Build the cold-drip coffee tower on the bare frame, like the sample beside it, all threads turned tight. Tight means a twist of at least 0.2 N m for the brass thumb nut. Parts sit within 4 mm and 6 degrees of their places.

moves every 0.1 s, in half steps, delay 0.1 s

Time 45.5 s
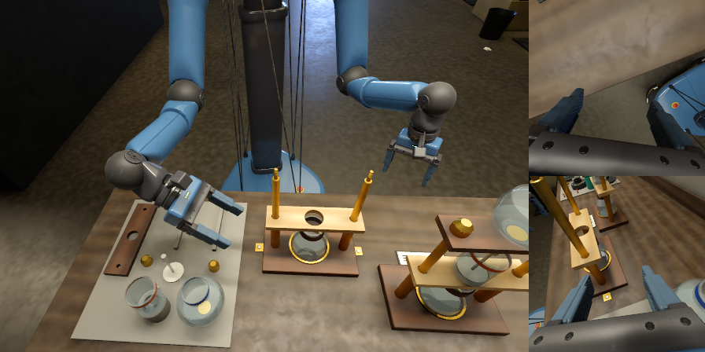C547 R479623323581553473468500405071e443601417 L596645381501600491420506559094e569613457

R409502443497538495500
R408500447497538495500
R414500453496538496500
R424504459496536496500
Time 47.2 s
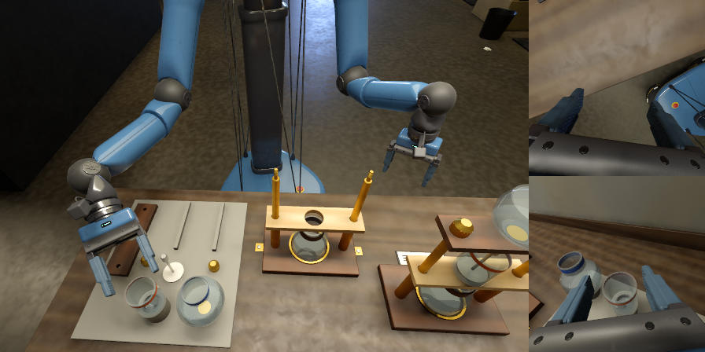C547 R438627299548542423415500447071e435602420 L596645381501600491420506559094e569613457

R506540490
R506542490
R505540491
R504534493
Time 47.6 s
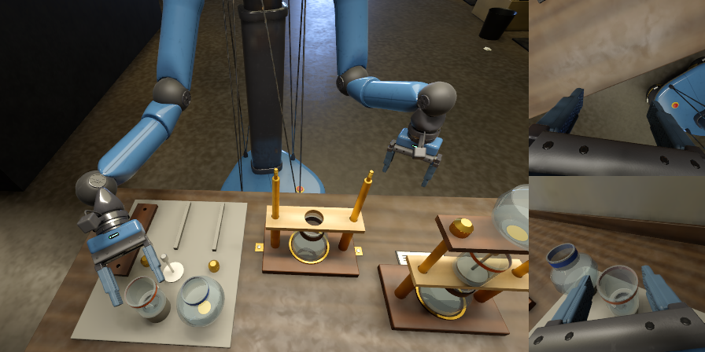C547 R440635297548542423415500447071e435600418 L596645381501600491420506559094e569613457

R503518497
R500506500
hold
R500498500500500500460
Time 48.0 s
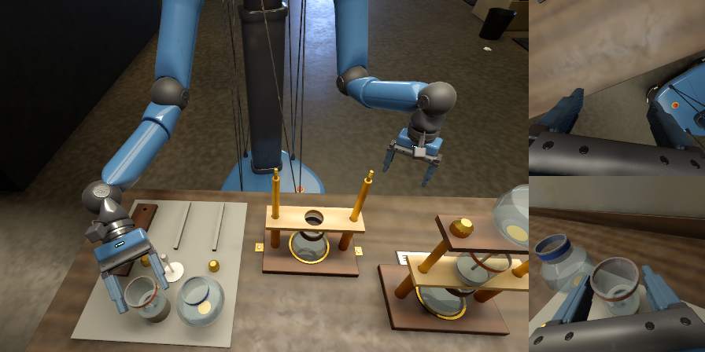C547 R440640296548542423415500447071e435599416 L596645381501600491420506559094e569613457

R500498500500500500460
R500500500500500500460
hold
R500498500500500500460
R500498500500500500460
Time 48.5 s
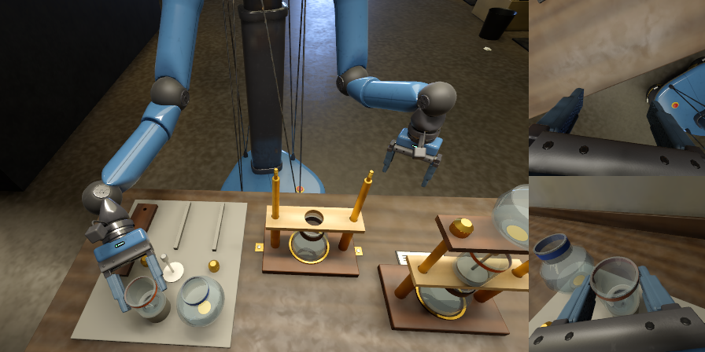C547 R440640296548542423415500447058e435599416 L596645381501600491420506559094e569613457

R500498500500500500490
R500498500500500500490
R499498501500500500490
hold
hold
R501498501
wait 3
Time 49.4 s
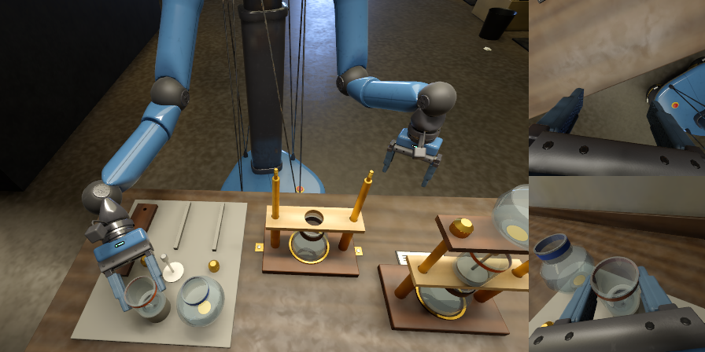C547 R440640296548542423415500447058e435599416 L596645381501600491420506559094e569613457

R500478500
R500458500
R500442500
R502436504
